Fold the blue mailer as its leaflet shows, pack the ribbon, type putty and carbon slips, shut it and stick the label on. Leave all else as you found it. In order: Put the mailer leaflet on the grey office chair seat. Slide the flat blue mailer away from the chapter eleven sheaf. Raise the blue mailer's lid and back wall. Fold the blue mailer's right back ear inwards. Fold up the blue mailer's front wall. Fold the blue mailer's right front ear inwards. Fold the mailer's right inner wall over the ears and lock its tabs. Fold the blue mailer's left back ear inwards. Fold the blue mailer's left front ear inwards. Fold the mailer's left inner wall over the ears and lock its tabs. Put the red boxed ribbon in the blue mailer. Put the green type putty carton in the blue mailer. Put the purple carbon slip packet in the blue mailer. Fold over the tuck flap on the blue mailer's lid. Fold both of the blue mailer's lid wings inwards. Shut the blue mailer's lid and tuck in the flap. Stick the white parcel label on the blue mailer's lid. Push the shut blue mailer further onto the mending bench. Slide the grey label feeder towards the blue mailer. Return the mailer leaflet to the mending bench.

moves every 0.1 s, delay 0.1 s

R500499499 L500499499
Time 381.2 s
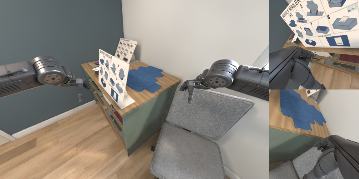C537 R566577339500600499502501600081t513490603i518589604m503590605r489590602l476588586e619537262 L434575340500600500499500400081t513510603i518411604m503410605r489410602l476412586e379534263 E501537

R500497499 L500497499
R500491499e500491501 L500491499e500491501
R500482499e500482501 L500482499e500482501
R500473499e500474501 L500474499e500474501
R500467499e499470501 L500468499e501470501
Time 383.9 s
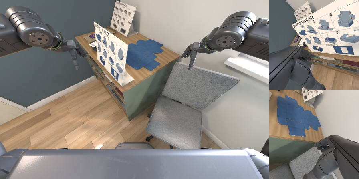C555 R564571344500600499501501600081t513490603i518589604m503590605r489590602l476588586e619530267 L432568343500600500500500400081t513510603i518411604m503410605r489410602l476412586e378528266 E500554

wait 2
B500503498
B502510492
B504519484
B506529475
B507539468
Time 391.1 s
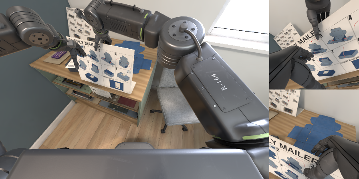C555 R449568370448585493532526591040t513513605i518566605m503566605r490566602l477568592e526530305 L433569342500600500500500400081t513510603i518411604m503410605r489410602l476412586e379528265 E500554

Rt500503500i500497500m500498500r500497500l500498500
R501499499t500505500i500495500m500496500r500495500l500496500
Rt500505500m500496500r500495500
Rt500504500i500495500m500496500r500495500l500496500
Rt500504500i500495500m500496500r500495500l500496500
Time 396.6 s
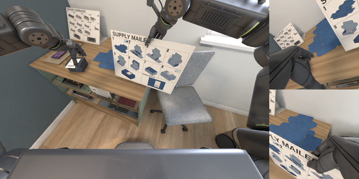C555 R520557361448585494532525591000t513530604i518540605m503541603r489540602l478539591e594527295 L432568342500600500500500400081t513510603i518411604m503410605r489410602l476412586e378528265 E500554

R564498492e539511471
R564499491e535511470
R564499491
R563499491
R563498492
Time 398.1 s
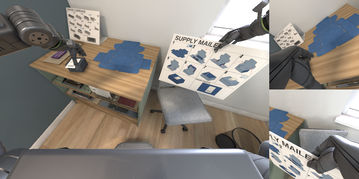C555 R601560352448585494531526591000t513530604i518540605m503541603r490540602l478539591e623541261 L432568343500600500500500400081t513510603i518411604m503410605r489410602l476412586e378528265 E500554

R543541494
R536549495499500500500
R530553495498500500500
R524556496498499500500
R519558496498499501500
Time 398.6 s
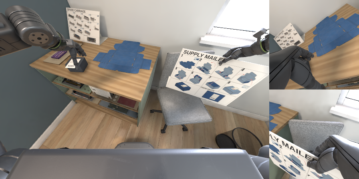C555 R617581350447585492530527591000t513530604i518540605m503541603r490540602l478539591e624546257 L432568343500600500500500400081t513510603i518411604m503410605r489410602l476412586e378528266 E500554

R514560497498499501500
R512560497497499501500
R509560498497498501500
R507561498
R505561498498498501500e492516518
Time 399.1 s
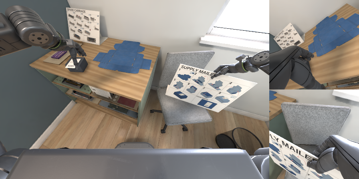C555 R622608349446583488527532591000t513530604i518540605m503541603r490540602l478539591e623553261 L432568343500600500500500400081t513510603i518411604m503410605r489410602l476412586e378528265 E500554

R504561498498498501500e490520523
R503561499497498501500e486523526
R502559499e484527525
R501545499
R500529498
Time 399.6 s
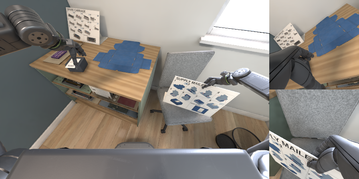C555 R624634349445582483524535590000t513530604i518540605m503541603r490540602l478539591e618563270 L432568343500600500500500400081t513510603i518411604m503410605r489410602l476412586e378528265 E500554

R499517498
R499513498
R499512499
R499512500m501495497
R499507500
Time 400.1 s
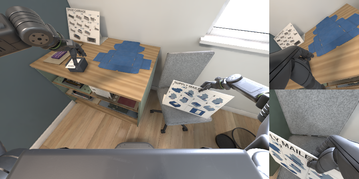C555 R624642349445582484525535590000t513530604i518540605m504541603r490540602l478539591e615567273 L432568343500600500500500400081t513510603i518411604m503410605r489410602l476412586e378528265 E500554

hold
hold
hold
hold
R500498499
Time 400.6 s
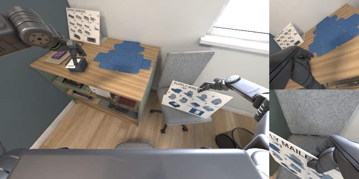C555 R624643349445582484525535590000t513530604i518540605m505541603r490540602l478539591e615568273 L432568343500600500500500400081t513510603i518411604m503410605r489410602l476412586e378528265 E500554

R500503499
R500513499
R499517499
R499514500
R500508500
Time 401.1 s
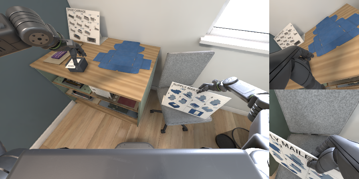C555 R624648349445582484525535590000t513530604i518540605m505541603r490540602l478539591e612572276 L432568343500600500500500400081t513510603i518411604m503410605r489410602l476412586e378528265 E500554

R500505500
R500504501
R499505501
hold
R499502499
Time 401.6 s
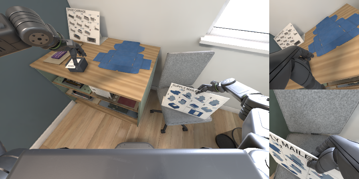C555 R624651350445582484525534590000t513530604i518540605m505540603r490540602l478539591e609575278 L432568343500600500500500400081t513510603i518411604m503410605r489410602l476412586e378528265 E500554

hold
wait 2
Rt501513496i498491496m500498499r500499500
Rt499500500i499500500m500500501r500500501
Rt500499500i501501500m500501500r500501500l500501500
Rt500499500i502501501m500502500r500502500l500502500
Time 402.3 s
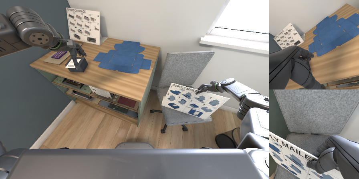C555 R624651350445582484525534590000t513528605i516541605m505541604r490540603l478539591e609575279 L432569343500600500500500400081t513510603i518411604m503410605r489410602l476412586e378528266 E500554

Rt500499500i501503501m500503500r500504500l500503500
R499500499t500498499i501504500m500503500r500503500l499503500
Rt500493499i501514499m500510501r500509500l499512501
Rt500488500i501522498m500516502r500517500l499519501
Rt500489500i499522497m499514501r500515500l500518501
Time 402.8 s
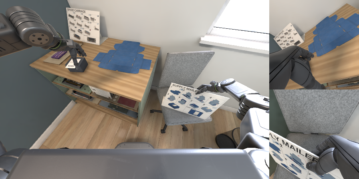C555 R624651350445582484525535590013t513523604i518550605m505548604r490547602l477547592e609575279 L432568343500600500500500400081t513510603i518411604m503410605r489410602l476412586e378528265 E500554

Rt499494500i499511500m499511501r500513500l500510500
Ri499502501m499506500l500507499
Ri500498502
hold
hold
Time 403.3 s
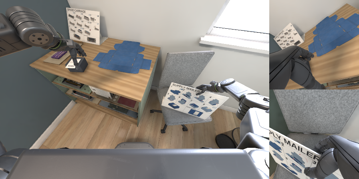C555 R624651350445582484525535590036t512515604i518564605m504563605r489563603l476564592e609575279 L432568343500600500500500400081t513510603i518411604m503410605r489410602l476412586e378528265 E500554

hold
hold
R499499499
R497498500
hold
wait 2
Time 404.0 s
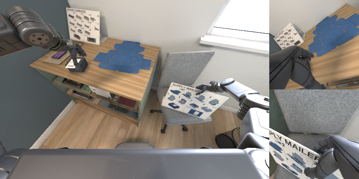C555 R623651350445582484525535590036t512515604i518564605m504563605r489564603l476565592e609575279 L432568343500600500500500400081t513510603i518411604m503410605r489410602l476412586e378528265 E500554

R500488501 L504506502502502500500t500499500i500501500m500501500r500501500l500501500
R501477504 L508512506504503499500t500496501i500505501m500505500r500505500l500503502
R501469506 L511517508505504499500t500496501i500506501
R498466508501499500500t500503500i500497500m500498500r500496500l500496500 L512518509505504499500t500492501i500507501m500505500r500505500
R482467512505495498500t500505500i500495500m500496500r500494500l500494500e512477493 L512518509505505499500i500506500m500505500r500505500l500503501
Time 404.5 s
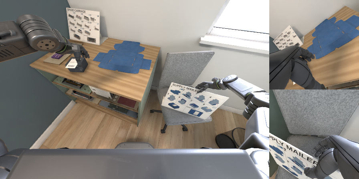C555 R624643353445582484525535591035t512515604i518563605m504562605r489563603l476564592e612570277 L436573346501600504496504400076t513505604i518418605m503415605r490415602l476415587e378530268 E500554

R464468515511490496500i500495500m500496500r500494500e515476487 L512518509505505499500t500495500i500505500m500505500r500505500l500504502
R449471515515486495500t500504500i500495500m500496500r500494500l501494500e515478485 L512518509506505499500t500496500i500504500m500505500r500505500l500502501
R442473513517485494500t500503500i500495500m500496500r500494500l501495500 L512519509506504499500t500496500i500505500m500505500r500505500l500501501
R439476511517485494500t500503500i500495500m500496500r500494500l500495500 L512519509506504499500t500495500m500505500r500505500l500502501
R437478510516485493500t500503500i500495500m500496500r500494499l500495500 L512518509505504499500t500496500i500504500m500505500r500505500
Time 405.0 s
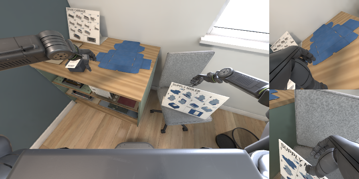C555 R605630359455589491510514599021t512521604i518555605m504556605r489553603l477555592e618560271 L441581350502599512489512401060t513497605i518426605m503423605r490423602l476418589e380532272 E500554

R435480508516485493500t500504500i500495500m500496500r500494499l500495500 L512518509505505499500t500496500i500505500m500505500r500505500l500504502
R434481507516485492500t500504500i500495500m500496500r500494500l500495500 L511518510506505499500t500496500m500505500r500505500l501504502e506504512
R433481505516485492500t500504500i500495500m500496500l500495500 L511518510506504499500t500496500i500505500m500505500r500505500l501504502
R432481504516485491500t500504500i500494500m500496500r500495500l500495500 L512518509506504499500t500496500i500505500m500505500r500505500l500504501
R432481503516485491500t500504500i500494500m500496500l500495500e491490517 L512519509505504499500t500496500i500505500m500505500r500505500l500505501
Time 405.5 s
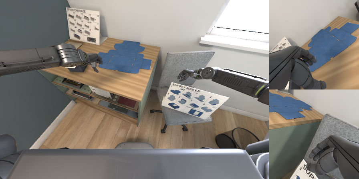C555 R577623363468595504488491599009t513527604i518547606m504550605r489545602l477547592e618556273 L447590355504598520483520404047t513492605i517433605m504431605r490431602l477425592e383534277 E500554

R433479502515485490500t500504500i500494499m500495500e489493519 L512519509505505499500t500496500i500505500m500505500r500505500l500504500
R434477502515485490500t500504500i500496499m500495500 L512518509506505499500t500496500i500505500m500505500r500505500l500501499
R435475502515486489500t500504500i500498500m500495500 L512518509506505499500t500496500i500505500m500505500r500505500l499499499
R437472502515486489500t500504500 L512518509506504499500t500496500i500505500m500505500r500505500l499498498
R442471503515487489500t500505500 L512517509505504499500t500496500i500505500m500505500r500505500
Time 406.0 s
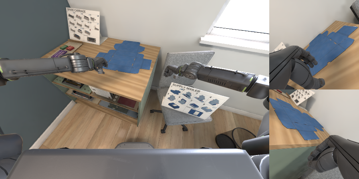C555 R549614365481596520464474590000t513532604i518542606m504543605r489542602l477544592e613556281 L452598360507596527476528407033t513486605i517441605m504439605r490439602l477431593e385540282 E500554

R460478502511491492500m499500500 L508512506t500495500i500506500m500505500r500505500
Rt501510496i499494497m500497498 L505505502502502500500t500495500i500506500m500505500r500505500l500502499
Rt503524488i498486493m500493496 Lt500495500i500506500m500505500r500505500l500505500
Rt502517493i499490496m500495498 Lt500495500i500506500m500505500r500505500l500506500
Rt501506498i499495498m500498500 L500499499t500495500i500506500m500505500r500505500l500506500
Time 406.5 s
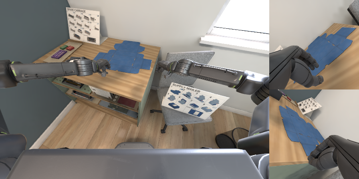C555 R539608366486595528455469584000t512539603i519542605m503541604r489542602l477544592e610556285 L454601362508595530474531408018t513479605i517449606m504447605r490447602l477435592e387542284 E500554

Rt501499500i499498499m501500500 Lt500495500i500506500m500505500r500505500l500505500
Ri499498499 Lt500495500i500506500m500505500r500505500l500505500
Lt499495500i500505500m500505500r500505500l500505500
R501500499m500499500 L499499498t499495500i500504499m500505500r500505500l500505500
Lt500494500m500505500r500505500l500505500
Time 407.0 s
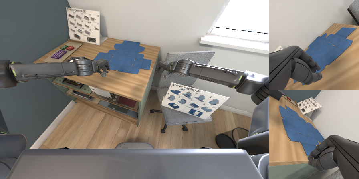C555 R539608366485595528455469584000t512535604i518542605m504541605r489542602l477544592e610556285 L454601362508595530474531408003t512471605i517458605m504454606r490454602l477443592e387542284 E500554

Lt500494500m500504500l500505500
R500500499 Lt500494500l500505500
Lt500496498i500499500m500501499l500507500
Lt501494498i500501500m500501499l500509500
Li500501500
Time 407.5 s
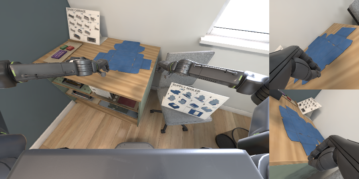C555 R540609366485595528455469584000t512535604i518542605m503541605r489542602l477544592e610556285 L454601361508595530474531408000t512468605i517460605m504458605r490458602l476452592e387542284 E500554

L500499499t501493499m500501500
Lt501494498 B500502499
B501509495
Lt501496499 B502520488
Lt501495498 B503531482
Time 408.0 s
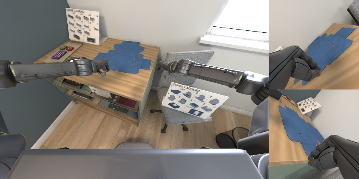C555 R539609367485595528455469584000t512535604i518542605m503541605r489542602l477544592e608556285 L454601362508595530474531408000t512466604i518458605m504459605r490458602l477456592e385542284 E500554

B503540477
B504548473
L499499499t501495499 B506555469
B507560466
B507563464
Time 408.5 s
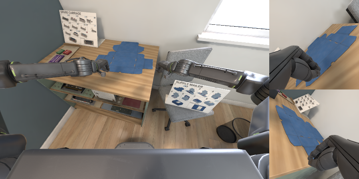C555 R539608367485595528455469584000t512535604i518542605m503541605r489542602l477544592e609556285 L454601362508595530474531408000t512466605i518458605m504459605r490458602l477456592e386542285 E500554

B507565463
Lt501496498 B507566462
B507564463
B506561465
Lt501495499 B506556468
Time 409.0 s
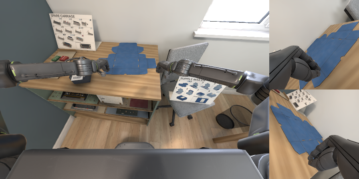C555 R540608367486595528455469584000t512535604i518542605m503541605r489542602l477544592e610556285 L454601362508595530474531408000t512466604i518458605m504459605r490458602l477456592e387542284 E500554

B505549472
B504541477
B503532482
B502522487
B501512493
